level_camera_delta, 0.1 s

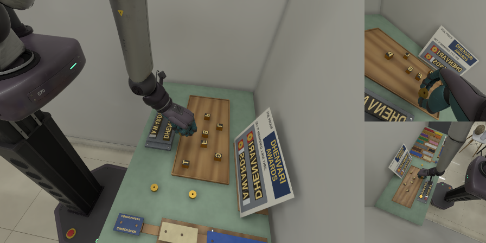R 7 518 434, 0 100 0, 99 0 -17, 20, tips 15 28 124, 24 62 125, 6 64 125, -11 43 56, -22 42 51. Base. Camera 610, 1 73 68, 100 -1 0

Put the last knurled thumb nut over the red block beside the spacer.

R470497564500500500485t501508498i499496499m500495498r500500500l500500501 B500500500
